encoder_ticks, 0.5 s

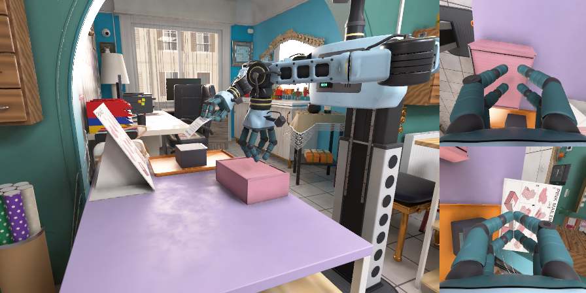R joints 96 75 -111 131 23 -46 76, 540 -225 1016, 83 17 -53, 52 11 85, 0, tips 19 -4 130, 19 7 131, -19 7 130, -19 -4 130. L joints 83 28 -89 85 87 -83 -116, 512 82 938, -1 -9 -100, 99 12 -2, 14, tips 19 15 131, 19 -15 131, -19 -15 131, -19 16 131. Torso joints 720. Base. Camera 908 674 1130, -41 -88 -23, -90 43 -1
3135,2900,784,3537,2312,1530,2910,0,19,-4,130,19,7,131,-19,7,130,-19,-4,130,2989,2371,1038,3020,3037,1099,725,14,19,15,131,19,-15,131,-19,-15,131,-19,16,131,720,0,0,2048

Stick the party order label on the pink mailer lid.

3044,2615,804,3597,2196,1243,3119,0,19,8,123,19,-17,117,-19,-14,118,-19,18,117,3005,2279,1013,2922,3017,1070,628,1,19,13,131,19,-11,130,-19,-10,130,-19,11,130,722,0,0,2048
